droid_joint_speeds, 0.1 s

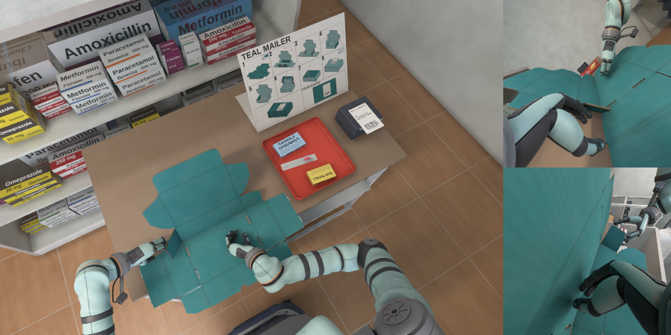R joints 37 33 -60 118 6 -83 29, 470 -63 737, 68 -37 -63, 50 87 2, 13, tips 13 26 105, 18 52 106, 4 52 105. L joints 35 33 -7 88 109 -91 -32, 532 181 768, 8 -28 -96, -24 93 -29, 37, tips 12 -14 104, 18 -64 105, 4 -64 105. Torso joints 172. Base. Camera 258 2 1719, 38 -20 -91, -46 -89 0

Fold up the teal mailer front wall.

[0.00, 0.00, 0.00, -0.01, 0.00, 0.00, 0.00, 0.72, 0.000, 0.000, 0.000, 0.000, 0.000, 0.000, 0.000, 0.000, 0.000, -0.08, -0.16, -0.29, 0.66, -0.84, 0.40, 0.83, 0.53, 0.000, 0.000, 0.000, 0.000, 0.000, 0.000, 0.000, 0.000, 0.000, 0.000, 0.000, 0.000, 0.00]
